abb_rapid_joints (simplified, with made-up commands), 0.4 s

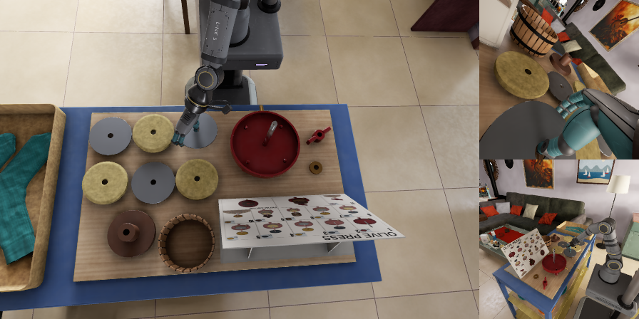R joints -6 16 -21 126 -79 15 106, 465 -154 884, 5 -5 -100, 71 -71 7, 49, tips 13 5 105, 17 67 105, 3 67 105. Torso joints 522. Base. Camera 800 -89 1692, -30 11 -95, 8 99 9
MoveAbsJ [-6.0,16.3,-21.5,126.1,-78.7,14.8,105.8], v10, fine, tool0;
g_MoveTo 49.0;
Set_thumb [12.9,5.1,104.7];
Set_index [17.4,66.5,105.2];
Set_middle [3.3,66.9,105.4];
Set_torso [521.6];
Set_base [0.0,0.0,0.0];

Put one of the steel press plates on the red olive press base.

MoveAbsJ [-5.8,13.4,-16.9,124.0,-63.0,25.6,97.6], v50, fine, tool0;
g_MoveTo 34.4;
Set_thumb [13.9,27.6,102.4];
Set_index [17.0,54.4,103.3];
Set_middle [3.5,61.4,104.1];
Set_base [0.0,-0.1,0.0];
